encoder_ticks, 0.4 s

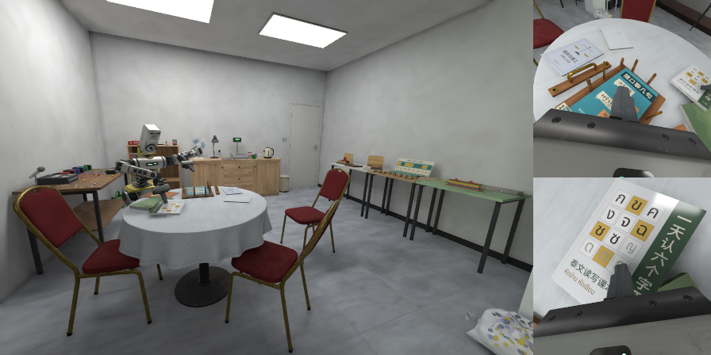R joints 98 26 -112 52 -89 52 32, 703 -237 46, 53 -1 -85, -3 -100 -1, 0. L joints 120 48 -107 128 -129 74 88, 504 160 198, 85 1 -53, 0 -100 -1, 0. Torso joints 231. Base. Camera 2061 -1027 537, -53 82 -20, 84 54 3
3163,2338,777,2643,1031,2640,2417,0,3416,2596,834,3500,581,2894,3046,0,231,0,0,2048

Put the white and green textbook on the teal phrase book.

3246,2452,703,2914,959,2635,2588,0,3417,2594,835,3498,584,2894,3044,0,229,0,0,2048
